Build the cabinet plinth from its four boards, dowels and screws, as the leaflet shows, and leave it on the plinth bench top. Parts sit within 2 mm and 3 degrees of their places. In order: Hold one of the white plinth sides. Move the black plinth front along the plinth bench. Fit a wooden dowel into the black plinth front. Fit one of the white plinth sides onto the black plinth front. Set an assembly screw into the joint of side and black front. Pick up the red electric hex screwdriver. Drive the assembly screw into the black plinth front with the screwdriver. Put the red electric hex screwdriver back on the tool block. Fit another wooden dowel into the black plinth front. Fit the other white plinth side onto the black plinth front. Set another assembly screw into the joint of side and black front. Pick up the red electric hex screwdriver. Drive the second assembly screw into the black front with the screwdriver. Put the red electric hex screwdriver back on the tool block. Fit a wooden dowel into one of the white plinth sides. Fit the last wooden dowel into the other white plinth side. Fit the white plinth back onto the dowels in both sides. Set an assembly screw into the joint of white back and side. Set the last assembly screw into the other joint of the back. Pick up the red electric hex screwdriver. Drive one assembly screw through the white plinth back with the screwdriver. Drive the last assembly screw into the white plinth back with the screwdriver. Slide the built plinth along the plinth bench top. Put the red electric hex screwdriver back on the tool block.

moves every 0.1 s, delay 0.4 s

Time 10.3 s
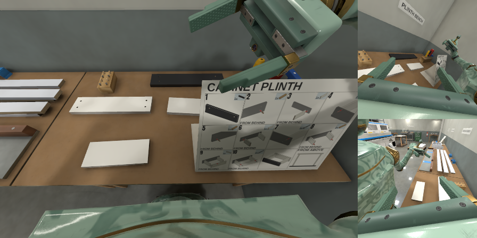C557 R509524295407529477470475592110e621537283 L411539285574507567566474429110e389592207 E497557

hold
R500498499 L500498499
R500495499e499499500 L500495499e499495498
R500491499e497497500 L500491499e499490496
R500487498e497494499 L500487498e499485496
R500483498e497489498 L500483498e499482496
R500479499501500500500e496485497 L500480499501500500500e498478496
R500476499e496483497 L500476499e496476496
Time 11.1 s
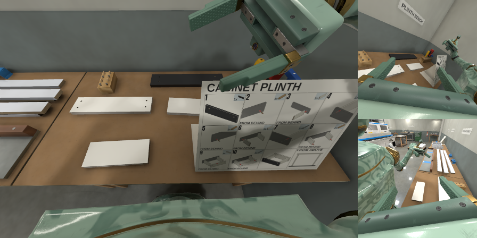C557 R509524295407529477470476592110e621538283 L411539285574507567566474429110e389592207 E497557

R500473499e495482498 L500473499e494475499
R500475500e496481498 L501475500e495475499
R500479500e497482497 L500478500e497477497
R500480500e497483496 L500480499e498478497
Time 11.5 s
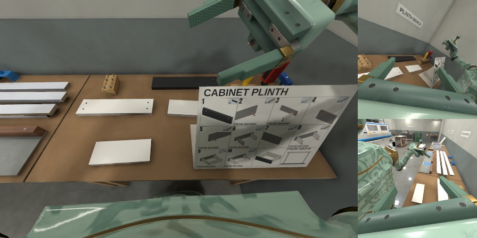C557 R509523298407529477470475592110e619542286 L411538289574506567566474429110e388593209 E497557

R500479499e497482497 L500480499e498479498
R500480500e498483496 L500480500e498479498
R500480500e498483497 L500480500e498478498
R500480500e498482497 L500480500e498478497
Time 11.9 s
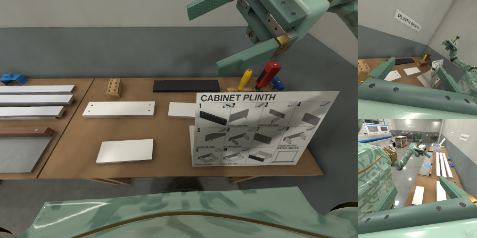C557 R509522302407529477470475592110e617543289 L411537292574506567566474429110e385591212 E497557

R500481500e498482496 L500481500e499479497
R500480500e498482497 L500479499e499478498
R500479499e498482497 L500479499e499478498
R500479499e498481497 L500479500e498477498
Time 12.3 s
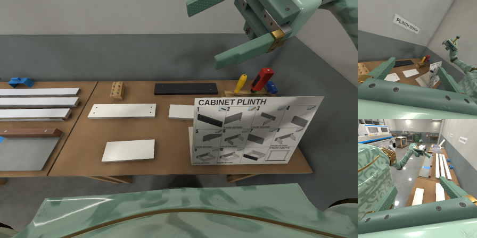C557 R508522306407529477470475592110e616543291 L411537296574506567566474429110e384589214 E497557

R500479500e498481497 L500480500e498478498
R500481500e498482497 L500481500e499479498
R500480500e498481497 L500479500e498478498
R500480500e498481497 L501479500e498478498
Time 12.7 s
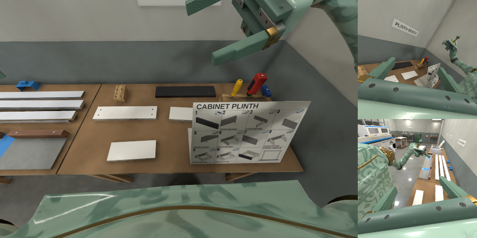C557 R508523308407529477470475592110e615545293 L411537299574506567566474429110e384590216 E497557

R501481500e498482497 L500481499e500479498
R501480500e498482498 L500481500e500479498
R500479500e498481498 L500479500e499478498
R500478500e498480499 L500478500e498477499
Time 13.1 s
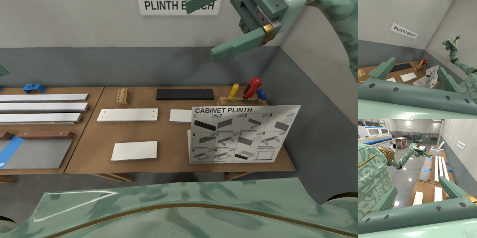C557 R508523311407529477470475592110e613544294 L411537302574506567566474429110e382588218 E497557

R500479500e498481499 L500479500e498478499
R500481500e498482499 L500481500e499479498
R500481500e498483498 L500481500e499479498
R500480500499500500500e498482499 L500480499e499478499
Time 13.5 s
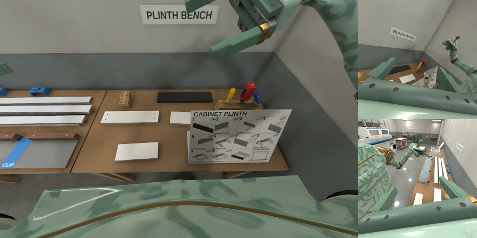C557 R508523313407529477470475592110e612545295 L411538304574506567566474429110e382588219 E497557

R500480500e498482499 L500480499499500500500e499479499
R500480500e498482499 L500480500e499478498
R500482500e499483498 L500482500e500479497
R500485500e499485498 L500485500e502481496
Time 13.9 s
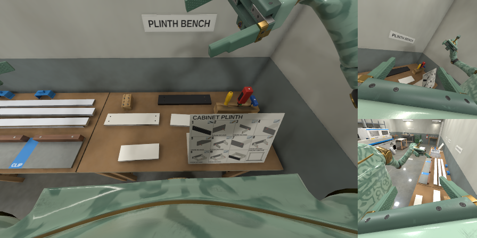C557 R508523315407529477470475592110e612547296 L410538305574506567566474429110e381588220 E497557

R500489500e499489498 L500488500e502485496
R500493500 L500493500e500491497
Le499497499
hold
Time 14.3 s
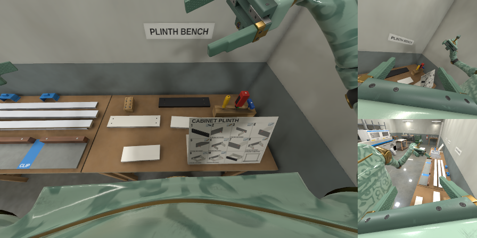C557 R508524316407529477470476592110e611548297 L410539306574507567566474429110e381588220 E497557

hold
hold
hold
E500501
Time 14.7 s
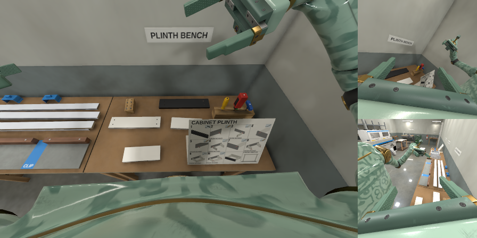C557 R508526317407529477469476592110e610548297 L410540307574507567566474429110e381587220 E497557

E500503
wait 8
Re493512503
Re484524507
Re479528508
Re477527507 L500499500
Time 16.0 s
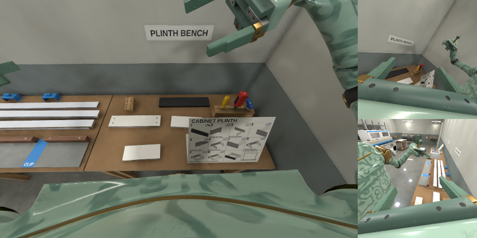C557 R508525317407529477470476592110e610548297 L410540307574507567566474429110e381587220 E497557

R500499500e474525507
Re472524507
Re480517505
R500500500
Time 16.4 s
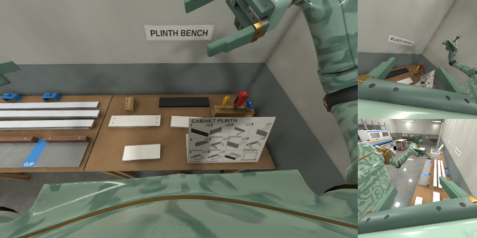C557 R508525317407529477469476592110e605556300 L410540307574507567566474429110e381587220 E497557

R500500500500500500500
hold
hold
R490499489
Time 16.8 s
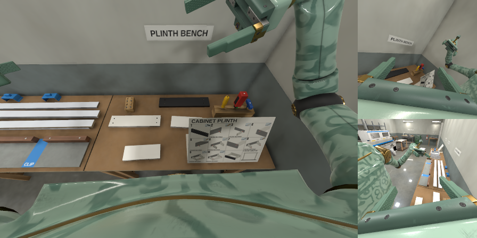C557 R508525317407529477469476592110e594566302 L410540307574507567566474429110e381587220 E497557

R480499479
R476500475
R477500476
R487499486
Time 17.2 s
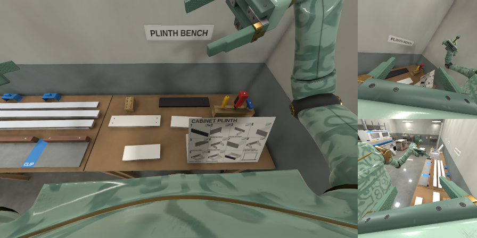C557 R508525317407529477470476592110e594566303 L410540307574507567566474429110e381587220 E497557

R496499495
hold
R501500500
hold
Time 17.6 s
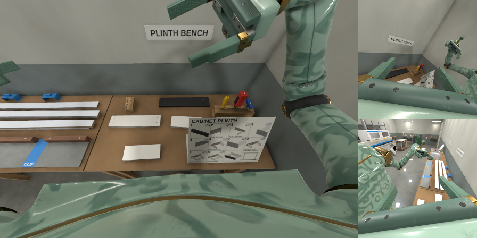C557 R498525308407529477469476592110e589567304 L410540307574507567566474429110e381587220 E497557

R500502500 L500503500
R500508500e506504500 L500508500e500507499
R500514500e509508501 L501513500e499513499
R501518500e509512501 L501518500e499518500
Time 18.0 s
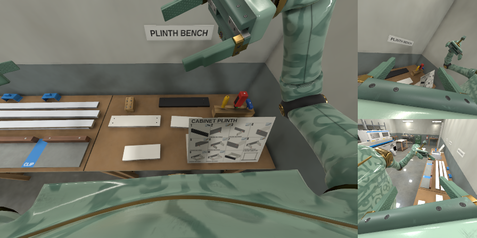C557 R497525306407529477469476592110e588567304 L410540307574507567566474429110e381587220 E497557

R500521501e509516500 L500522500e501520499
R500525500e509519499 L499525500e502522498
R500524500e507519500 L500524500e501522498
R501523500e505519501 L500522500e501522499
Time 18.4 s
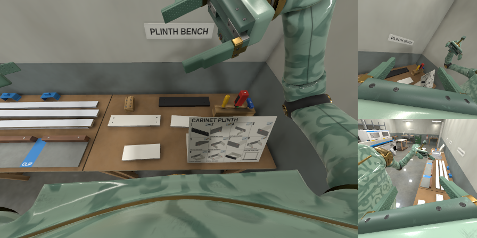C557 R497526306407529477469476592110e590566304 L410540307574507567566474429110e381587219 E497557

R500519500e503518502 L500519500e500520501
R500519500e503517502 L500519500e500520501
R500520499e504518502 L500521500e501521500
R500520499e503518502 L501520499e500520501
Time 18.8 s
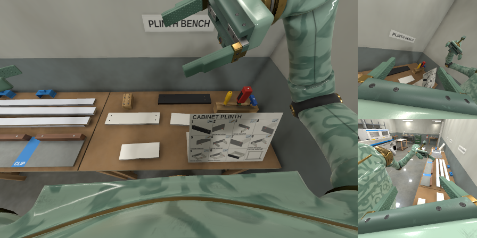C557 R497527305407529477470476592110e594565303 L410542306574507567566474429110e382587217 E497557

R500520500e503518503 L501519499e500520501
R500520500e503519503 L500520500e500521501
R501520500e503519503 L500521500e501521501
R501520500e503519503 L500521500e501521501
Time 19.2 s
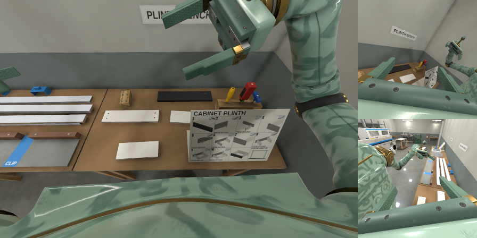C557 R497527303407529477470476592110e596565302 L410542304574507567566474429110e383588215 E497557

R500520500e503519504 L500520500e501521502
R500520500e502519504 L500520500e501521502
R500520499e503519504 L500519499e501521501
R500520499e503519504 L500520499e501521501
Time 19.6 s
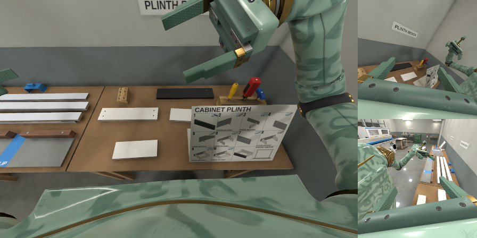C557 R498527301407529477469476592110e597563301 L411542302574507567566474429110e383587214 E497557

R500520499e503518504 L501520499e501521501
R500518499e503516505 L501518499e501521503
R500513499e502513507 L500513499e498519505
R500507499e502507505 L500507499e498512503
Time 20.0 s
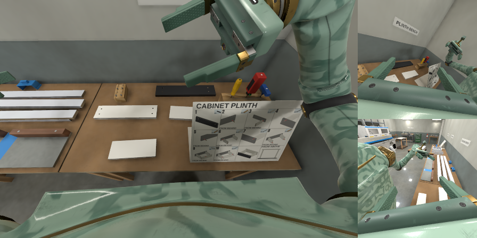C557 R498527299407529477470476592110e598562300 L411541300574507567566474429110e384587211 E497557

R500502499
R501500498
hold
hold
